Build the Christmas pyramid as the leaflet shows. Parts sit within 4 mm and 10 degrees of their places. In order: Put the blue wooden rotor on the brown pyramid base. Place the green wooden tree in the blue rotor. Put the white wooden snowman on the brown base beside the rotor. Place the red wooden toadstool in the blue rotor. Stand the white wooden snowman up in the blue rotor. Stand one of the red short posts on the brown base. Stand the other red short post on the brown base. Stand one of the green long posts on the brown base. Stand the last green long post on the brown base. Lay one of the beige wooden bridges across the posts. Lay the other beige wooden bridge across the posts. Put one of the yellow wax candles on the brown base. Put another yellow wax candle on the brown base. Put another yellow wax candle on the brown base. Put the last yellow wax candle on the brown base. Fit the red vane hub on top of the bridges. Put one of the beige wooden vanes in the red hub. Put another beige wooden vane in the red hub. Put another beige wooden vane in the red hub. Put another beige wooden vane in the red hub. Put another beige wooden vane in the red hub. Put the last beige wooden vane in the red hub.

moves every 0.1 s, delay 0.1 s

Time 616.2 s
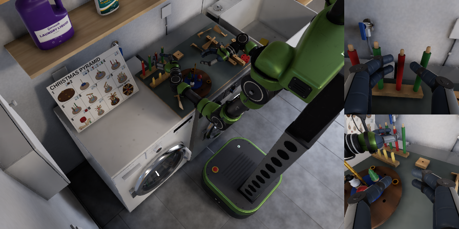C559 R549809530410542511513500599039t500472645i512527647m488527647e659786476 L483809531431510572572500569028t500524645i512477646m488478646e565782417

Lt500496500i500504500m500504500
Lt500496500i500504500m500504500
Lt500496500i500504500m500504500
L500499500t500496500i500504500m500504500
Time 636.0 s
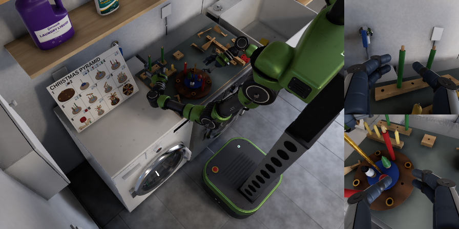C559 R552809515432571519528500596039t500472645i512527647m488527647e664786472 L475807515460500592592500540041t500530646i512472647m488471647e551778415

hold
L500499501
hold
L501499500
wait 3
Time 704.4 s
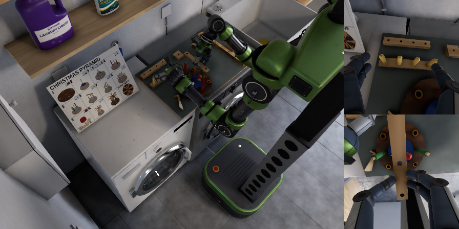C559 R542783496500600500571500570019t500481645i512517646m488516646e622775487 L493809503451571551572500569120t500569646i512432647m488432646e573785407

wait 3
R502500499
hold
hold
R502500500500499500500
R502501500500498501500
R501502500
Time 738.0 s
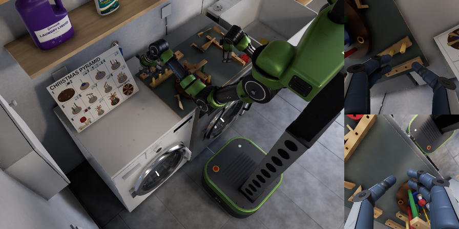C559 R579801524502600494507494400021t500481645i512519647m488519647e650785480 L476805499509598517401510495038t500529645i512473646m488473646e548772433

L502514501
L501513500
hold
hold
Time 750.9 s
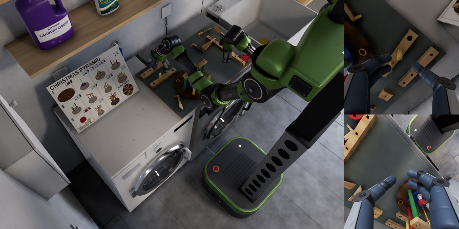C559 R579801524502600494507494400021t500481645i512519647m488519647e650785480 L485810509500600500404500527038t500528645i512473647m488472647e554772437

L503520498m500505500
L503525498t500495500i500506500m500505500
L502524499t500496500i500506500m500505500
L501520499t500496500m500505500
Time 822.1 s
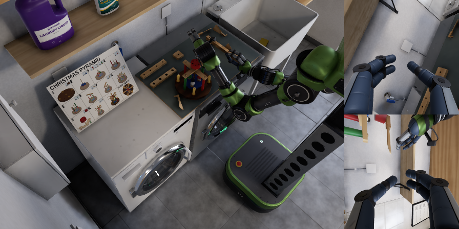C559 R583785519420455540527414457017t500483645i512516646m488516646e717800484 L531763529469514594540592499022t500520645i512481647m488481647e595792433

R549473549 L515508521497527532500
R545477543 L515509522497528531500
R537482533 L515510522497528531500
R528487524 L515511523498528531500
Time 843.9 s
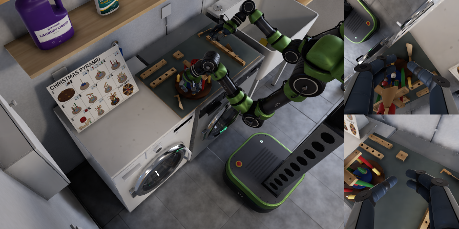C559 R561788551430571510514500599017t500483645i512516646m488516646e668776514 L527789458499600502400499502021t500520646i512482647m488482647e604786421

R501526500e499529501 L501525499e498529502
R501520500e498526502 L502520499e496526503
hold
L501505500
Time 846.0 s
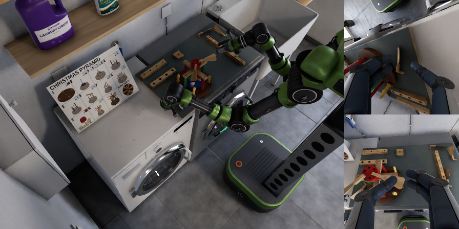C559 R565768511450570550571500571017t500483645i512516646m488516646e665791489 L511822455535586538414545478035t500527646i512475647m488475647e587791418

hold
hold
hold
hold
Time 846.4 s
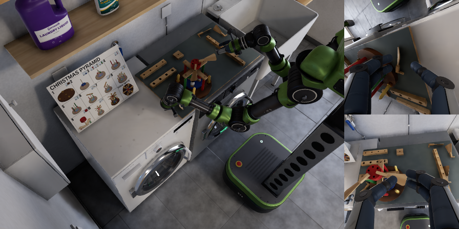C559 R565766508451571551573500569017t500483645i512516646m488516646e664790488 L511822455535585538414545478035t500527646i512475647m488475647e587791418

L505503502500500499500t500494500i500506500m500506500
L508508505
L512514508500500498500i500506500m500506500
L514518510t500494500i500506500m500506500
L513517509t500494500i500506500m500506500
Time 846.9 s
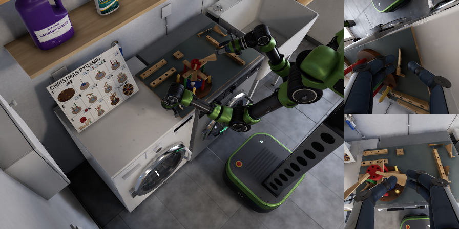C559 R565766508451571551573500569017t500483645i512516646m488516646e664790488 L514826457536585538415547478022t500520646i512481647m488481647e589792418

L511514508t500494500i500506500m500506500
L508509505t500494500i500506500m500506500
L505505503t500494500i500506500m500506500
L503502501t500494500i500506500m500506500
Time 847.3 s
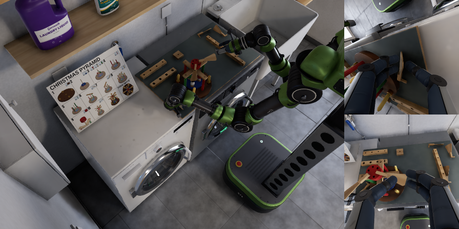C559 R565766508451571551573500569017t500483645i512516646m488516646e664790488 L516830459537585538415547478008t500513646i512488647m488488647e592793418

Lt500494500i500506500m500506500
Lt500494500i500506500m500506500
Lt500496498i500504498m500504498
Lt500490495i500508496m500508496
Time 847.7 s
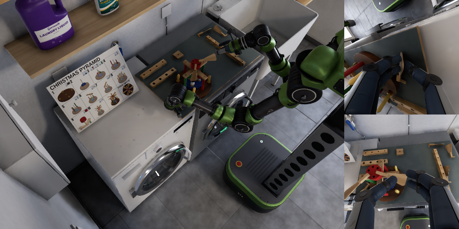C559 R565766508451571551573500569017t500483645i512516646m488516646e664790488 L516830459537585538415547478000t500509646i512492648m488492648e592793418

Lt500485491i500513493m500512493
Lt500484491i500513493m500512494
Lt500484492i500514494m500513494
L501498500i500514494
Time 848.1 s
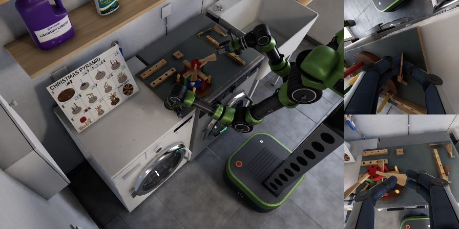C559 R565767509451571551573500569017t500483645i512516646m488516646e664790488 L516830459537585538415547478000t500507644i512493646m488493646e592793418

L501490500501500500500t500485493
L501480500502499499500
L500466501509497496500
L499453503516493492500
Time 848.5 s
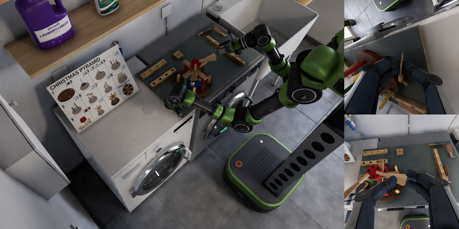C559 R565767509451571551573500569017t500483645i512516646m488516646e664790488 L516826460537583541415549478000t500507645i512493647m488493646e591793418

L498441506523490487500
L498433509528488484500
L500428512531487481500
L503428514532487479500
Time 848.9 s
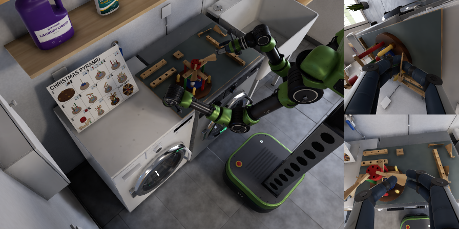C559 R565767508451571551572500569017t500483645i512516646m488516646e664790488 L515807463541564565426565484000t500507645i512493647m488493646e585791415

L507429515532487477500
L511432516531488476500
L516435518531489474500
L521438519530490473500
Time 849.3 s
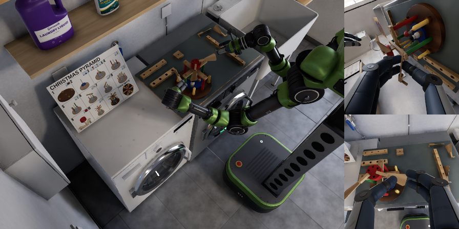C559 R565767508451571551572500569017t500483645i512516646m488516646e664790488 L517788468542533585442581497000t500507645i512493647m488493646e583790413

L529443520528492470500
L536448521526493469500
L545456523524495467500
L553466524522497465500
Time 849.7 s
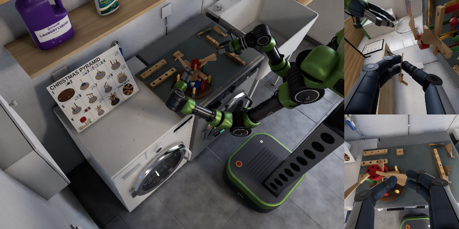C559 R565767508451571551573500569017t500483645i512516646m488516646e664790488 L526768475536490593471593521000t500507645i512493647m488493646e590793412

L561481523520499464500
L566498521517501464500
L563518517514502467500
L556534513512502471500
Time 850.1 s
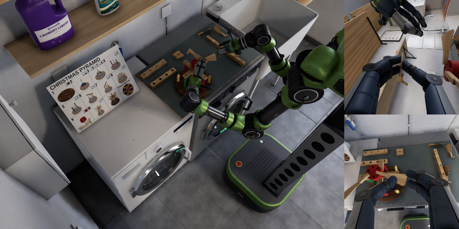C559 R565767509451571551573500569017t500483645i512516646m488516646e664790488 L544764482526460588506592540000t500507645i512493647m488493646e609799412

L541544508509502477500
L527546505506502484500
L514540502504501491500
L507532501
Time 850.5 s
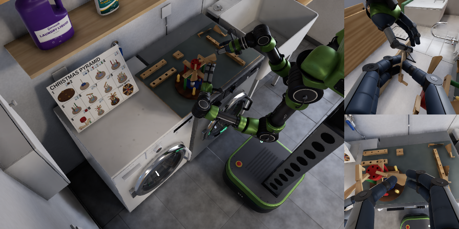C559 R565766508451571551573500569017t500483645i512516646m488516646e664790488 L554776485518449584524585547000t500507645i512493647m488493646e622801410

L503520501
hold
L502504500
hold
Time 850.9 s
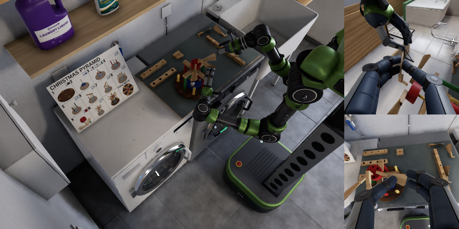C559 R565767509451571551573500569017t500483645i512516646m488516646e664790488 L555782485517447583526584548000t500507645i512493647m488493646e624801409

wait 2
L502499500
L504499499501499498500
L506500498502497497500
L506500498502497497500
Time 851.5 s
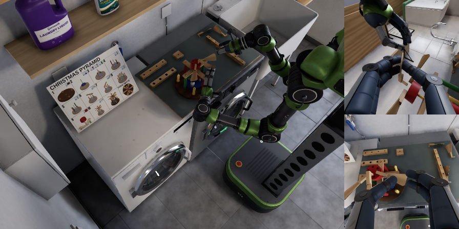C559 R565767508451571551573500569017t500483645i512516646m488516646e664790488 L555782485516447583527583548000t500507645i512493647m488493646e626801409

L505501499
L504503500501498499500
L502504500
L502506500
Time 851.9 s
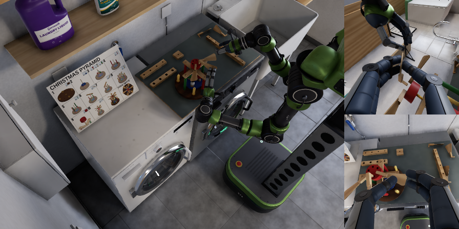C559 R565766508451571551573500569017t500483645i512516646m488516646e664790488 L556783484513445582527582550000t500507645i512493647m488493646e628801408

L501506500500500500500t500486493i500515493
L501507500
L501506500
L501506500
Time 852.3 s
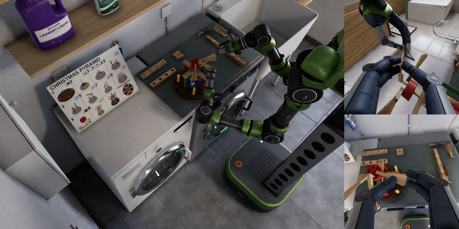C559 R565767509451571551573500569017t500483645i512516646m488516646e664790488 L556785484513445582527582551000t500507645i512493647m488493646e628801408

L501506500
L501507501
L501507501
L501507501
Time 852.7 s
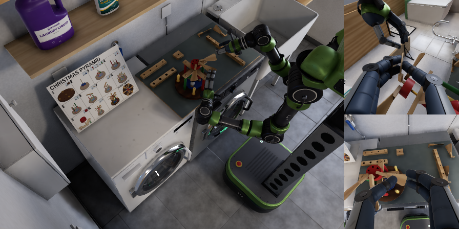C559 R565767508451571551573500569017t500483645i512516646m488516646e664790488 L556787485513445582527582551000t500507645i512493647m488493646e628801408

L501506500
hold
L502502500
hold
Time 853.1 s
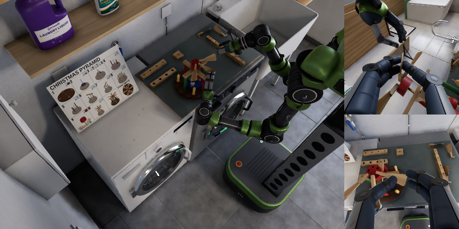C559 R565767508451571551573500569017t500483645i512516646m488516646e664790488 L556789485513445582527582551000t500507645i512493647m488493646e628801408

hold
hold
hold
R498500509505498498500t500494500i500506500m500505500 L501499499t500490496i500510496m500510496
R494501519510495496500t500491500i500509500m500509500 Lt500497499i500503499m500503499
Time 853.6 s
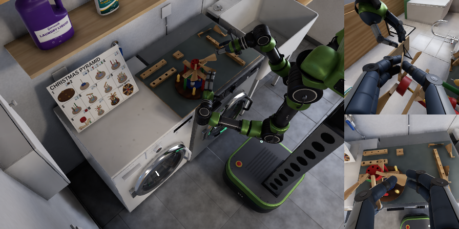C559 R565767509451571551572500569017t500483645i512516646m488517646e664790488 L556790485513445582527582551000t500507645i512493647m488493646e628801408

R487504533518489493500 L501500499t500501500i500499500m500499500
R483507545523483491500 Lt500502500i500498500m500498500
R481510553526477490500 Lt500503500i500497500m500497500
R482513557526473489500 L501500499t500504500i500495500m500496500
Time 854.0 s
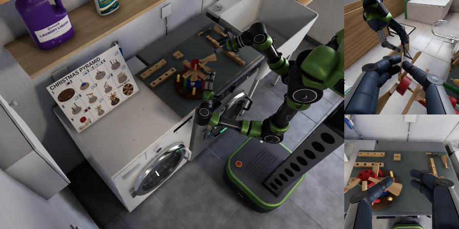C559 R561768516450565557566486574033t500474645i512524646m488525646e662789490 L556790484513445582527582551001t500509645i512492647m488491647e628801408

R484516558525470489500 L500503493t500508500i500492500m500493500
R486518557524467489500 L499507486
R489519556522466490500 L497511479
R493521554521465490500 L496512475500500499500
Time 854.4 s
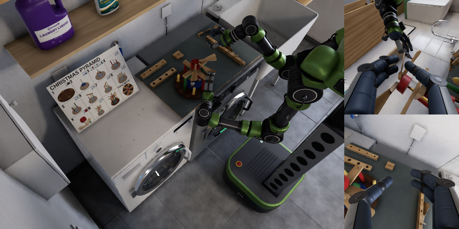C559 R555773536438555556535455582034t500474645i512525646m488525646e660787500 L555791482513445582527582551015t500517645i512484647m488485647e628801408

R496522553521464490500 L492504475498498494500
R499522551520463491500 L488492477496495489500
R503524549519463491500 L481476480493492481500
R506524547519463491500 L474461482491490476500
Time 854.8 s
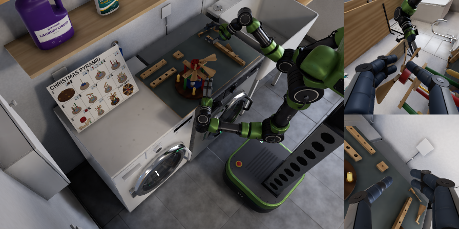C559 R552779550426551544503438578034t500474645i512525646m488525646e660785507 L553793476509446583530581550017t500518645i512483647m488484647e628801408

R510525545518463491500 L468453487489488471500
R513525543518462490500 L465449493488487468500
R516526540517462490500 L465452501488486466500
R519526538517462489500 L467456507488485465500
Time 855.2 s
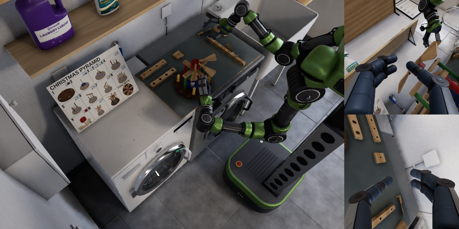C559 R554788566417553520466424556034t500474645i512525646m488525646e658779520 L542779471482458589549574545017t500518645i512483647m488484647e629801408

R523527536516462488500 L471463514488485465500
R527528533515462487500 L474469520487485465500
R532529530514462486500 L478476526487485465500
R536529527513462486500 L481481531487485464500
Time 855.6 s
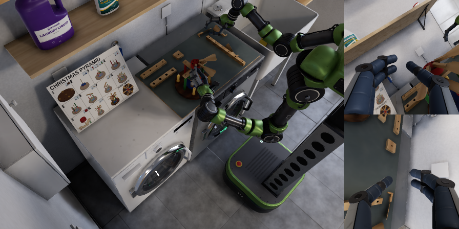C559 R559795575420559500443423528034t500474645i512525646m488525646e657775527 L533769475459478589565561545017t500518645i512483647m488484647e625801409

R542530524512462485500 L483486534487484464500
R547530520510463483500 L486490537487484465500
R553531515508463482500 L488494539486485465500
R557530511506463481500 L489497541486485465500
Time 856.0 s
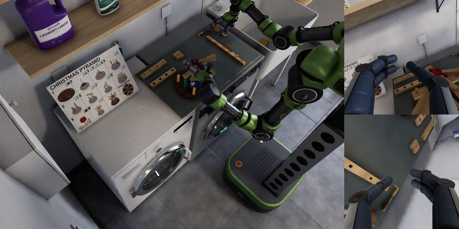C559 R571805583434572479428431491035t500474645i512525646m488525646e656769534 L526765485443509581577541550017t500518645i512483647m488484647e615800412

R561530505502464481500 L490499543486485465500
R560528500499465482500 L491501543486484465500
R550523496496470484500 L491501543486485466500
R537518493495475487500 L491500541487485468500
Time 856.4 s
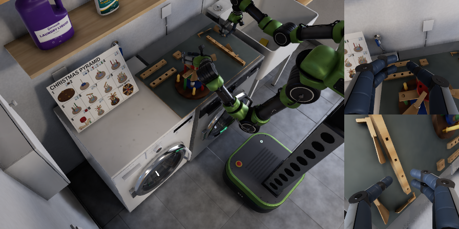C559 R589815586460583462425446460035t500474645i512525646m488525646e657767537 L522766497440542568579519558017t500518645i512483647m488484647e600796421

R520515491495484492500 L492498535489488473500
R508515490497491495500 L493497527492491479500
R501511491 L496497517495494487500
R500506494
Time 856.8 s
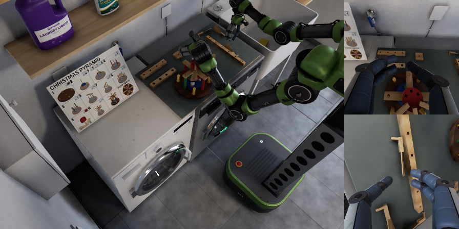C559 R598821583479585451430452447035t500474645i512525646m488525646e657766538 L519767509448567554574503567017t500518645i512483647m488484647e588788433

hold
hold
hold
hold
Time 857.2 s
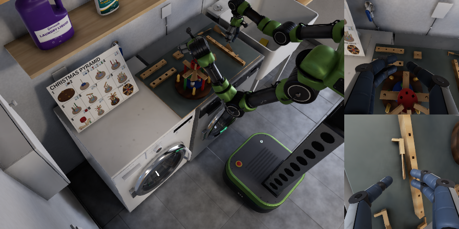C559 R598822582480585451430453446035t500474645i512525646m488525646e656766537 L518766511451571551572500569017t500518645i512483647m488484647e585786436

R499504497t500505500i500496500m500496500
R497509494
R495514489t500505500m500496500
R493517487t500505500i500496500m500496500
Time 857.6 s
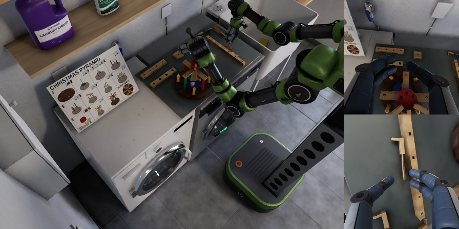C559 R597824581480585451430453446028t500478645i512522646m488522646e656766537 L518766511451571551572500569017t500518645i512483647m488484647e585786436

R494517487t500505500i500496500m500496500
R495514489t500505500i500496500m500496500
R497509492t500505500i500496500m500496500
R499505495t500505500i500496500m500496500
